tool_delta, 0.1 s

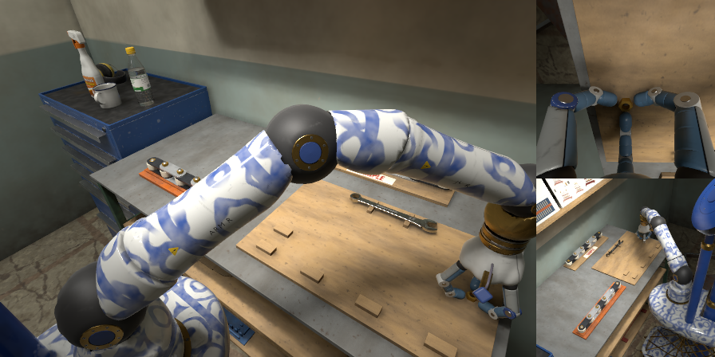R 341 532 332, 1 100 -1, -36 1 93, 27, tips 0 -22 133, 18 11 133, -19 11 133. Base. Camera 542, -4 58 82, 100 7 0

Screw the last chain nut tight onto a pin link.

R500500500500500500499t500502500i498499500m501499500 B500500500
